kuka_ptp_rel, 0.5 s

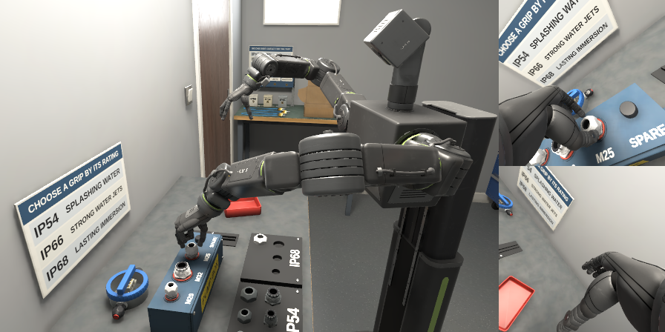R joints 4 109 14 120 95 -65 36, 447 -352 314, 0 0 -100, 100 0 0, 81, tips 13 -10 103, 18 89 104, 3 90 105, -11 90 102, -24 88 86. L joints 106 28 -123 97 61 -50 81, 593 93 103, 0 0 -100, -100 9 0, 18, tips 18 -19 104, 12 -60 105, 6 -38 53, -8 -34 48, -18 -35 43. Torso joints 753. Base. Camera 522 782 590, -10 -92 -38, -99 10 1

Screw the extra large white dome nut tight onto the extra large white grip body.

R: PTP_REL {A1 -0.08, A2 0.04, A3 0.05, A4 -0.12, A5 0.08, A6 0.03, A7 -0.09}
L: PTP_REL {A1 2.56, A2 -1.08, A3 1.19, A4 9.43, A5 -2.29, A6 -4.78, A7 6.96}
L: GRIP(32.4)
L: SET_thumb({thumb_x -3.8, thumb_y 9.2, thumb_z 0.0})
L: SET_index({index_x 0.9, index_y -8.8, index_z 0.0})
L: SET_middle({middle_x -0.5, middle_y 0.5, middle_z 6.9})
L: SET_ring({ring_x -0.8, ring_y 0.7, ring_z 4.4})
L: SET_little({little_x -0.5, little_y 1.3, little_z 3.5})
